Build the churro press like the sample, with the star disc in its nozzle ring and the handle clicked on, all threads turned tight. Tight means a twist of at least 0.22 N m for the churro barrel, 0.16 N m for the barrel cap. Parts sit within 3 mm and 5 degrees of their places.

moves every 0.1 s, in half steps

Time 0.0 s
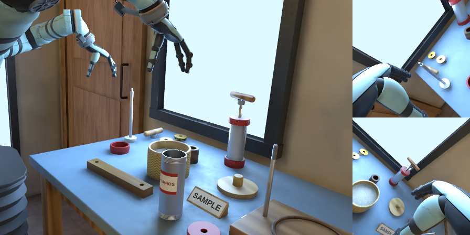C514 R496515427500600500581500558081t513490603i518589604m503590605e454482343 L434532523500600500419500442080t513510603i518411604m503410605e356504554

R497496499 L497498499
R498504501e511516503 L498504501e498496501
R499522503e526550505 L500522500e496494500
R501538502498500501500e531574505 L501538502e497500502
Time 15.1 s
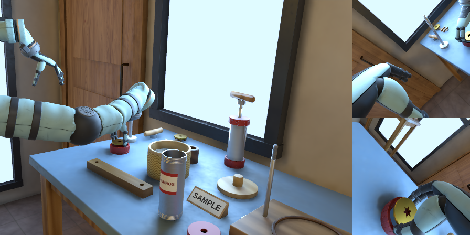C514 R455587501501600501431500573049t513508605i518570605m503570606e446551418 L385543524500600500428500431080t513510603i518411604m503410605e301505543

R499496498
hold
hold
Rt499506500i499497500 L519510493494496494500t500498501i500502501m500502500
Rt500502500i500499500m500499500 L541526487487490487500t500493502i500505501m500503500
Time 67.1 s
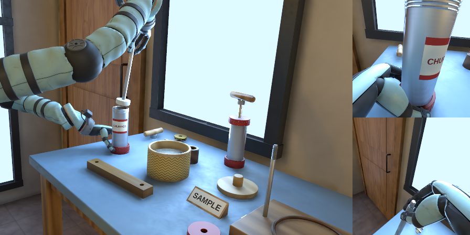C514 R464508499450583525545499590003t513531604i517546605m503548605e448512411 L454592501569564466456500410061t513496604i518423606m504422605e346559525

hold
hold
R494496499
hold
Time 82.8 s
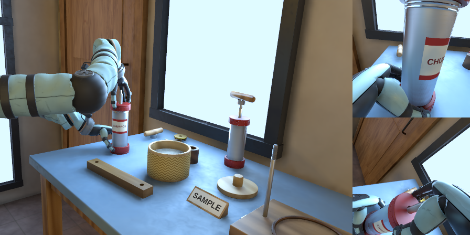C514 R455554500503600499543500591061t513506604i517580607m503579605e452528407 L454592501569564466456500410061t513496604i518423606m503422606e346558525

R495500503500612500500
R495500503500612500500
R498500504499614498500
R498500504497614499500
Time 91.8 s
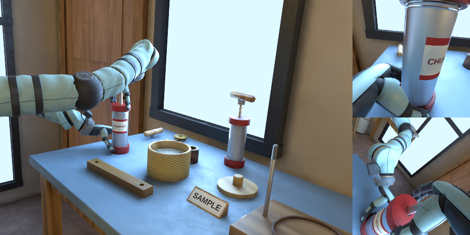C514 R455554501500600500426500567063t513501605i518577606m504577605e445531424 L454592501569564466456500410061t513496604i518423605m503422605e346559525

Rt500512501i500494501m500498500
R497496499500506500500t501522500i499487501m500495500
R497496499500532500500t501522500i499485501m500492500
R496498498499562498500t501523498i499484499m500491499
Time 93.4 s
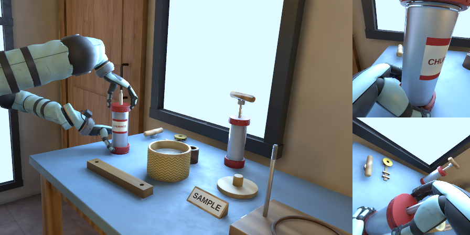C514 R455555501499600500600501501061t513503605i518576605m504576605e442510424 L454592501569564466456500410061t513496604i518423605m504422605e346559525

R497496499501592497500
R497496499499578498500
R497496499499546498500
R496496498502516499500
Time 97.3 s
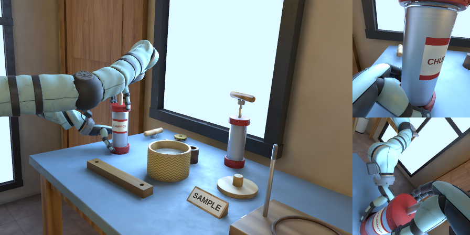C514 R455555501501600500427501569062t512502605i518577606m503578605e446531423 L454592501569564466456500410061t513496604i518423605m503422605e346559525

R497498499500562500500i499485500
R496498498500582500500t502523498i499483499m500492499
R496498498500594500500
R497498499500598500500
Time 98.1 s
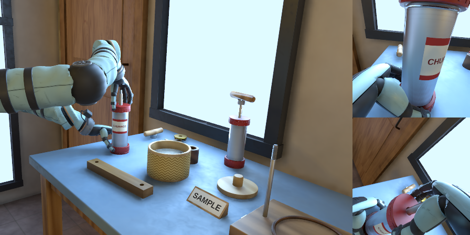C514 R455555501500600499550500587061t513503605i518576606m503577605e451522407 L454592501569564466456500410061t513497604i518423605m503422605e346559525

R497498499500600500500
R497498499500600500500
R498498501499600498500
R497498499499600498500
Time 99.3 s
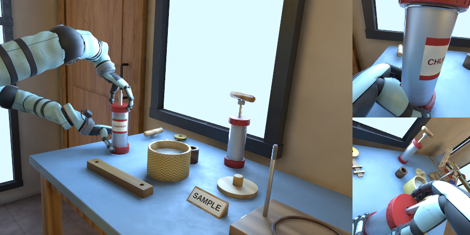C514 R455555501500600500590500455061t513503605i518576606m503576605e430505437 L454592501569564466456500410061t513497604i518423606m504422605e346559525

Rt499500500i500500501m500500501
Rt500499500i500501500m500501500
R498496497500496500500t500499500i500501500m500501500
R498498497500468500500t500498500i500501499m500502499
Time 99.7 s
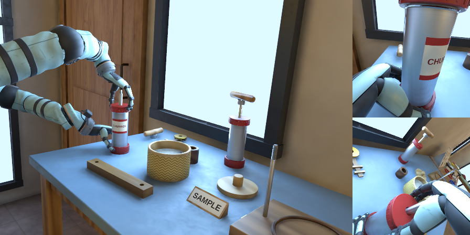C514 R455555501500600500590500456065t513501605i518578606m503578605e430505437 L454592502569564466456500410061t513497604i518423606m503422605e346559525

R498498497500438500500t500498500i500502500m500503500
R498496497500418500500t500494500i500506500m500506500
R498498497501406502500
R499498498501400502500
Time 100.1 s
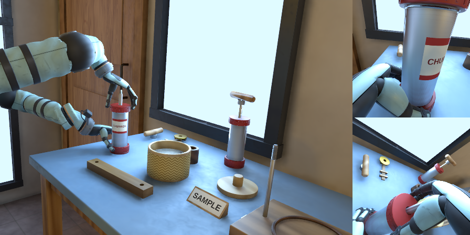C514 R455555501500600499599500513076t513495605i518584605m503583605e442510423 L454592502569564466456500410061t513497604i518423605m503422605e346559525

R499496498500400500500
R497496499500400500500
R497498499501400502500
R499498498501400502500
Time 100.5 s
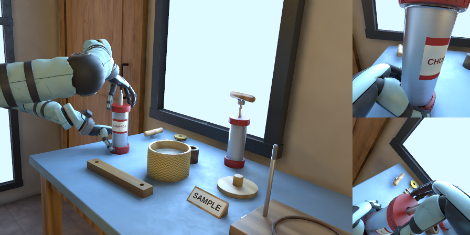C514 R455555501501600499562500578077t513494605i518585605m503584605e450520409 L454592501569564466456500410061t513497604i518423605m503422605e346559525

R499498498501402502500
R497498499499402503500
R497498499498400501500
R497498499500400500500
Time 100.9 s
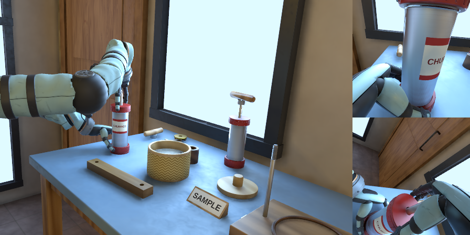C514 R455555501500600499492501600078t513494605i518585605m503584605e452529408 L454592501569564466456500410061t513497604i518423605m503422605e346559525

R497498499501400502500
R497498499500408500500
R496496500502422499500
R494496499500452500500
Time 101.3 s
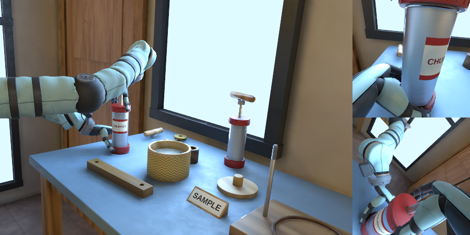C514 R455555501500600500431500573078t513494605i518585605m503584605e447531421 L454592501569564466456500410061t513497604i518423605m503422605e346559525

R494496499
hold
hold
Rt500505500i500494500m501494500
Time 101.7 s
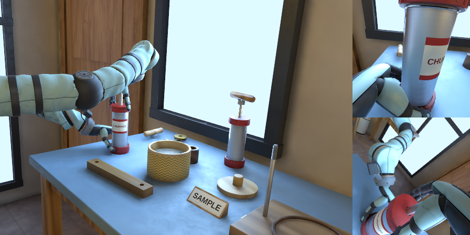C514 R455555501500600500426500567078t513494605i518585605m503584605e445530424 L454592501569564466456500410061t513497604i518423605m503422605e346559525

Rt500510500i500489500m501488500
Rt499510500i500490500m500493501
Rt500504500i500498500m500499500
Rt500513501i499494501m500497500 Lt500473497m501509500
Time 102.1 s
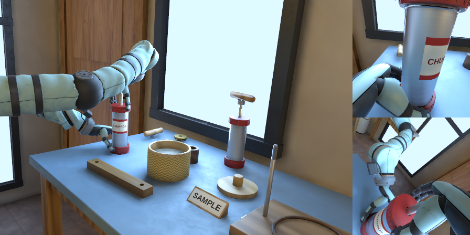C514 R455555501500600499426500567064t513501605i518577605m503577605e445530424 L454592501569564466456500410061t513497604i518423605m503422605e346559525

R497496499502506499500t501523500i499487501m500493500
R497498499502532499500t500524499i499486500m500493499
R496498498499562498500t501524498i499484499m500491499
R496498498500582500500
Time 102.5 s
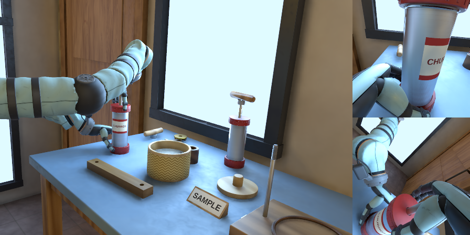C514 R455555501501600499451501587061t513503605i518576606m503576605e449532417 L454592501569564466456500410061t512496604i518423606m504422606e346558525

R497498499500594500500
R497496499500598500500
R497498499500598500500
R497498499502600499500
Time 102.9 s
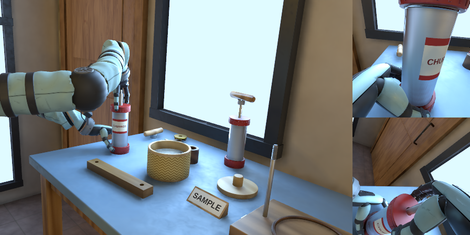C514 R455555501500600499523501597061t513503605i518576605m503576605e452527406 L454592501569564466456500410061t512496604i518423606m504422606e346558525

R497498499502600499500
R497498499500600500500
R498498501500602500500 Lt502473497i498517499
R498498501500602500500
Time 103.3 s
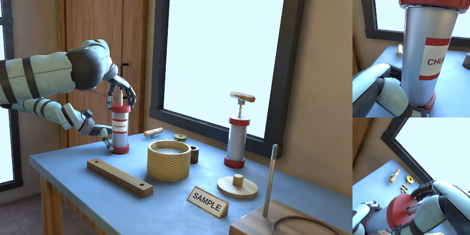C514 R455555501500600500584500554061t513503605i518576605m503576605e449517412 L454592501569564466456500410061t512496604i517423605m504422606e346558525

R497498499500600500500
R497498499500600500500
R497498499500598500500
R497498499499592498500
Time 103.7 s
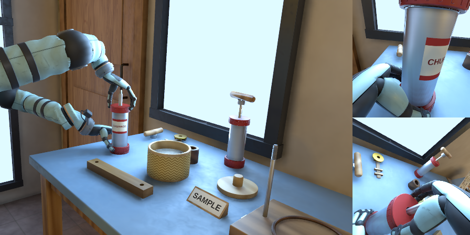C514 R455555501499600500600501492061t513503605i518576605m503576605e438507428 L454592501569564466456500410061t513497604i517423605m504422606e346558525

R497496499501578497500
R497496499501546497500
R498496497502516499500
hold
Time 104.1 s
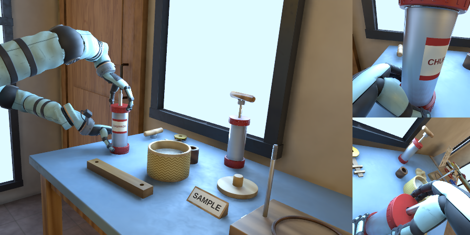C514 R455555501500600500589500455061t513503605i518576605m503576605e430505437 L454592501569564466456500410061t513497604i517423605m504422606e346559525

R498496497
Rt500518499i500489500m501494499
Rt500506500i500496500m500498500
Rt500499500i500501500m500501500
Rt500499500i500501500m500501500
R496496498500496500500t500499500i500502500m500502500
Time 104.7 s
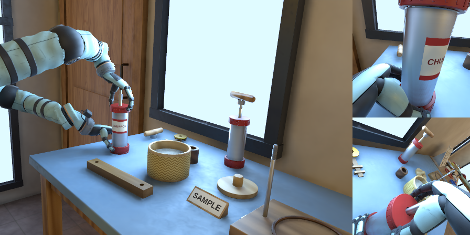C514 R455555501500600500590500455064t514501605i518577605m503577605e430505437 L454592501569564466456500410061t513497604i517423605m504422606e346559525

R496498498498470501500t500499500i500502500m500503500
R498498497498438501500t500495500i499507500m500507500
R499498498500416500500t499495500
R499496498501406502500
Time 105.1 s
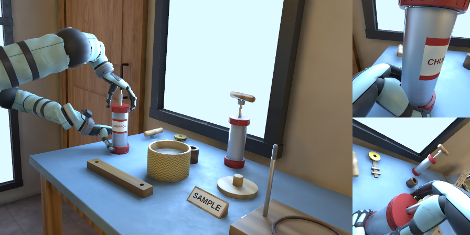C514 R455555501500600499600500495075t513496605i518584605m503583605e438507428 L454592502569564466456500410061t513497604i517423605m504422606e346559525

R498496497501402502500
R498498497500400500500t500499500
R499498498500400500500i500499500
R499498498501400502500
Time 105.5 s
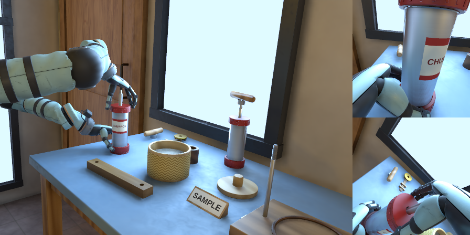C514 R455555501501600499576500564078t513494605i517585605m503585605e449517412 L454592501569564466456500410061t513497604i517423605m504422606e346559525

R497498499501400502500
R497498499501400502500
R498498501499400503500
R498498501499400503500
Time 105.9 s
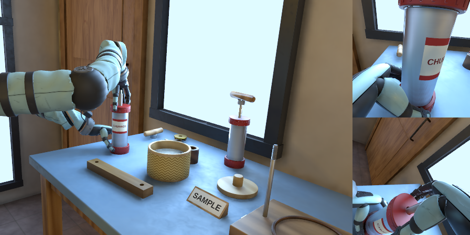C514 R455555501501600499511501599078t513494605i517584605m503585605e452527407 L454592501569564466456500410061t513497604i517423605m504422606e346559525

R497498499501400502500
R497498499501402502500
R497496499500408500500
R496496500500420500500
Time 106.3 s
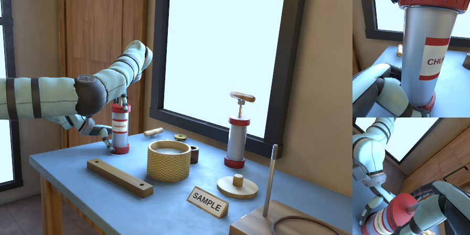C514 R455555501500600500442500581078t513494605i517584605m503585605e448531418 L454592501569564466456500410061t513497604i517423605m504422606e346558525

R494498501500454500500 Li500517500m500509499
R494498499501484497500
R498496497501498497500
R498496497
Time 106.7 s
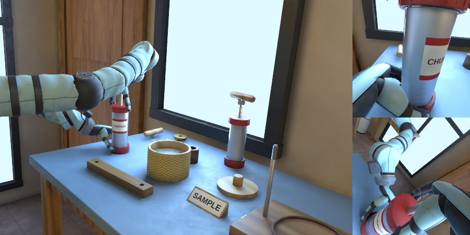C514 R455555501500600500426500567078t513494605i517584605m503585605e446531423 L454592501569564466456500410061t513497604i517423605m503422605e346559525

hold
hold
Rt500505500i500494500m500494500
R496496498500502500500t500511500i500489500m500488500
Rt500511500
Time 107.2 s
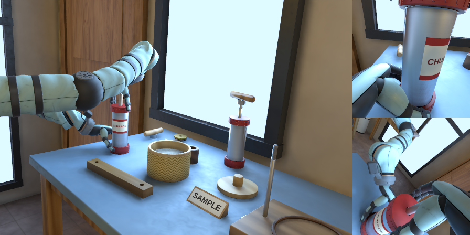C514 R455555501500600500426500567071t513497605i517580606m503581605e446531423 L454592501569564466456500410061t513497604i517423605m503422605e346559525

Rt500504500i500498500m500499500
R497496499t500513501i500493501m500498500
R497496499500504500500t501523500i500486501m500495500
R496496498500530500500t501523499i500485500m500493499
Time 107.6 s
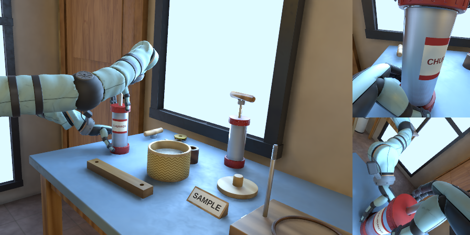C514 R455555501500600500427500569062t513503605i518577606m503577605e446531423 L454592501569564466456500410061t513497604i517423605m503422605e346558525

R496496498499562498500t501524498i499483499m500491499
R496498498500582500500i499483499
R497498499500594500500t502524498
R497496499500600500500
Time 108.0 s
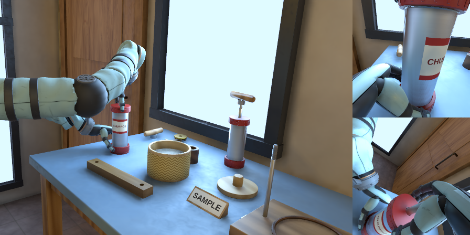C514 R455555501500600499477501597061t512503605i518576606m503576605e451530410 L454592501569564466456500410061t513497604i518423605m503423605e346558525

R496496500502600499500
R496498500502598499500
R496498500500600500500
R496496500500600500500
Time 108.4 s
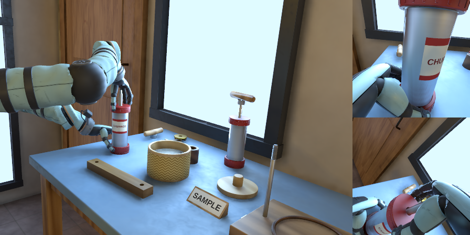C514 R455556501500600500550500587061t513503605i518576605m503576605e451521407 L454592501569564466456500410061t513497604i518423605m503423605e346558525

R496496500500600500500
R497498499499600498500
R497498499497602499500
R497496499497602499500
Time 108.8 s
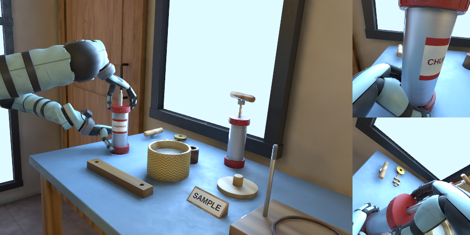C514 R455556501499600500596500529061t513503605i518576605m503576605e444512419 L454592501569564466456500410061t513497604i518423605m503423605e346559525

R497498499499598498500
R497498499499592498500
R496496498499580498500
R494496499499546498500
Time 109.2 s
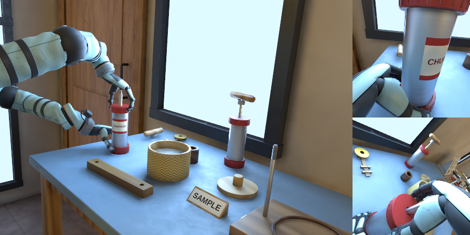C514 R455556501500600500592500461061t513503605i518576605m503576605e432505435 L454592501569564466456500410061t513497604i518423606m503423605e346559525

R497496499500516500500
R498496497500502500500
hold
hold
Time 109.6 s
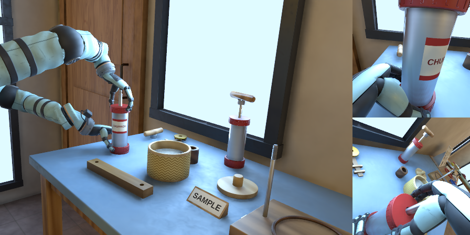C514 R455556501500600500590500455061t513503605i518576605m503576605e430505437 L454592502569564466456500410061t513497604i518423606m503423605e346559525

Rt501519499i499488500m501494500
R497496499500502500500t500506500i500496500m500498500
Rt500499500i500501500m500501500
R496496498500494500500t500499500i500501500m500501500
R498496497500468500500t500498500i500501500m500502500
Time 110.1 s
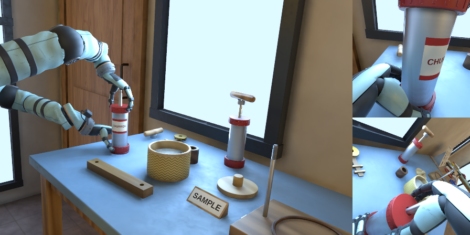C514 R455556501500600500590500456064t513501605i518578605m503577605e430505437 L454592502569564466456500410061t513497604i518423606m503423605e346559525

R498498497500438500500t500498500i500502500m500502500
R498498497500416500500t500495500i500506500m500507500
R499496498500404500500i500507500
R499496498501402502500t500497500i500504500
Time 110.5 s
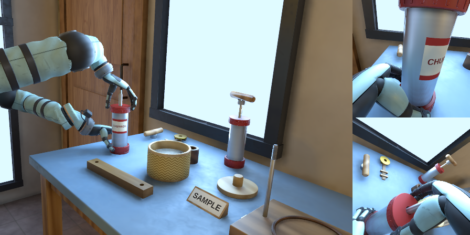C514 R455556501500600499599500514075t513496605i518584605m503583605e442509423 L454592502569564466456500410061t513497604i517423605m503423605e346559525

R499498498501402502500t500498500
R497498499500400500500i500499500
R496498498500400500500
R499498498499400503500
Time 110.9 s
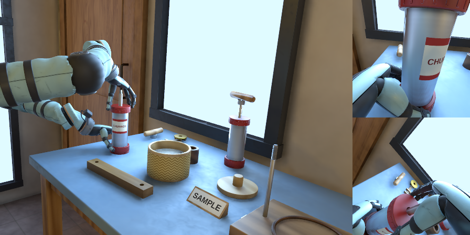C514 R455556501501600499563500578078t513494605i518585605m503585605e450520409 L454592501569564466456500410061t513497604i517423606m503423605e346559525

R499498498499400503500
R497498499501400502500
R497498499501400502500
R498498501501400502500
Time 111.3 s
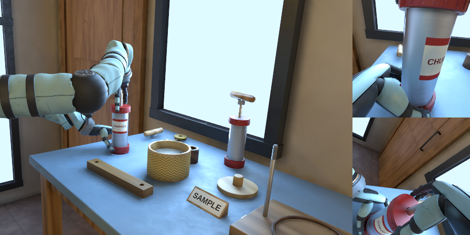C514 R455556501500600499492501600078t513494605i518585605m503585605e452529407 L454592501569564466456500410061t513497604i517423606m503423605e346559525

R498498501500402500500
R496496500500408500500
R494496499500422500500
R494498499500454500500
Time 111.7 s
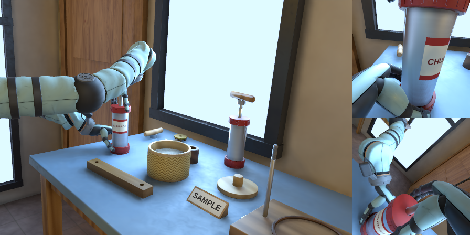C514 R455556501500600500431500572078t513494605i518585605m503585605e447531421 L454592501569564466456500410061t513497604i517423606m503423605e346559525

R494496499499484498500
R496496498
hold
Rt500502500i500497500m500497500
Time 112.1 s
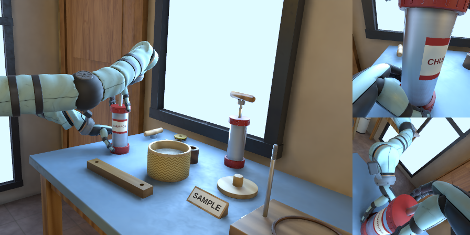C514 R455556501500600499426500567078t513494605i518585605m503585605e446530423 L454592501569564466456500410061t513497604i517423606m503423605e346559525

R499496498t500508500i500491500m500491500
R501496497502502499500t500511500i500489500m500489500
Rt500503500i500499500m500499500
Rt500509501i500495501m500499500
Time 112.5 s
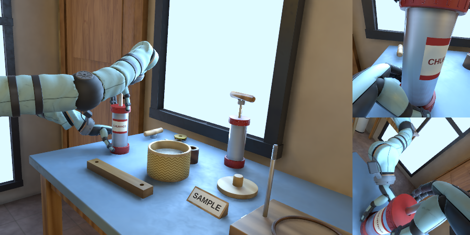C514 R455555501500600500427500568064t513501605i518578605m503577605e446530423 L454592501569564466456500410061t513497604i518423606m503423605e346559525

Rt500519500i500488501m500495500
R497498499500504500500t501523499i499484500m500492499
R497498499500532500500i499484500m500493500
R496498498500564500500t501523498i499482499m500491499
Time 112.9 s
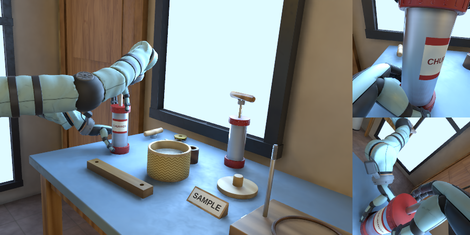C514 R455556501501600500434500575061t513503605i518577606m503577605e447531420 L454592501569564466456500410061t513497604i518423606m503423605e346559525

R498498497500586500500
R497498499500600500500
R497498499502604499500
R497498499502604499500
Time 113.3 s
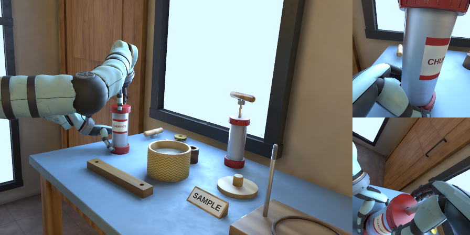C514 R455556501501600499499501600061t513503605i518576605m503576605e452528407 L454592501569564466456500410061t513497604i518423606m503423605e346559525

R497498499500606500500
R497498499501604502500
R496498500503596501500
R497496499502584499500
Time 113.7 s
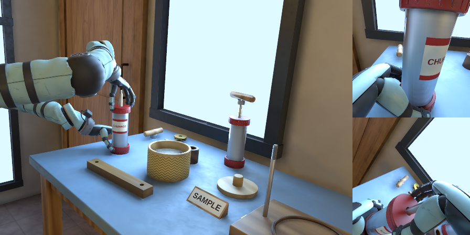C514 R455556501500600500569500573061t511503605i518576605m503576605e450518410 L454592501569564466456500410061t513497604i518423606m504423605e346559525

R497496499502550499500t504524498i499484500
R497496499500518500500
R499496498t508524499m500493500
hold
